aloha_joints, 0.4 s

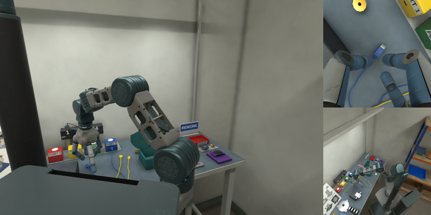R joints 26 -94 35 82 7 54 110, 418 373 72, 13 12 -98, 67 -74 0, 26, tips 0 -22 157, 26 0 158, 0 22 157, -123 0 138. Torso joints 570. Base. Camera -305 -121 543, 94 18 -27, 19 -98 0
[0.453, -1.643, 0.604, 1.435, 0.124, 0.940, 1.919, 0.16, 0.000, -0.022, 0.157, 0.026, 0.000, 0.158, 0.000, 0.022, 0.157, -0.123, 0.000, 0.138, 0.570, 0.000, 0.000, 0.000]

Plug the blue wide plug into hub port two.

[0.389, -1.559, 0.655, 1.363, 0.092, 1.007, 1.883, 0.16, 0.000, -0.022, 0.157, 0.027, 0.000, 0.158, 0.000, 0.022, 0.157, -0.125, 0.000, 0.137, 0.570, 0.000, 0.000, 0.000]
